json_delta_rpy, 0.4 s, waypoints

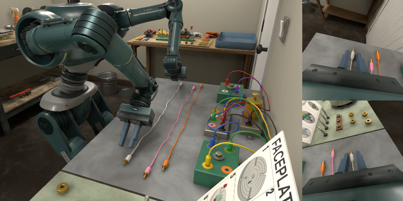R 373 -287 52, 1 -78 -62, -100 -1 0, 22. L 375 332 52, 0 79 -61, 100 1 0, 22. Base. Camera 657 -809 484, -33 84 -44, 93 36 0

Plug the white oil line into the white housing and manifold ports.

{"right": {"position": {"x": 10.1, "y": -7.9, "z": -39.3}}, "left": {"position": {"x": 6.5, "y": 14.3, "z": -40.6}, "rotation": {"roll": 0.0, "pitch": 0.0, "yaw": 0.1}}, "base": {"forward": -0.1, "left": 0.0, "turn_left": 0.0}}
